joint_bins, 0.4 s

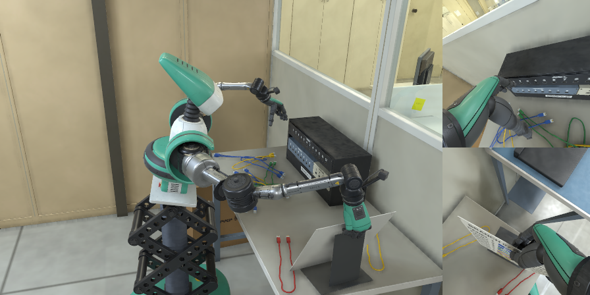R joints 98 66 -70 59 87 -93 74, 573 -494 1009, 9 67 -74, 26 -73 -63, 2, tips 16 39 124, 21 56 126, 4 56 124, -12 56 120, -28 53 109. L joints 158 80 -131 123 -108 82 -96, 492 341 1054, 14 -17 -98, -76 -64 0, 96, tips 15 12 123, 21 -106 124, 4 -106 125, -13 -107 122, -28 -104 102. Torso joints 210. Base. Camera 60 -1566 1776, 7 91 -41, 100 -8 0

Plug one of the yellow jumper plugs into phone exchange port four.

128 128 128 128 128 128 128 86 127 118 128 128 144 127 128 140 129 127 138 129 128 141 129 128 128 128 128 128 128 128 255 128 128 128 128 128 128 128 128 128 128 128 128 128 128 128 128 128 128 128
